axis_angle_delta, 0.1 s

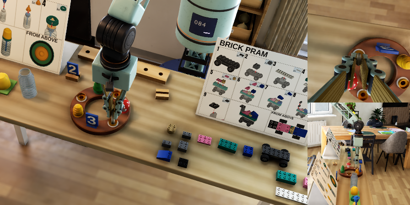R 902 -193 91, 0 0 -100, 0 -100 0, 11. Camera 1690 69 1123, -64 -10 -76, -27 96 10

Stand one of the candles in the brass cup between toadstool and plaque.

position: 0.0 0.0 0.0; gripper: 2.3
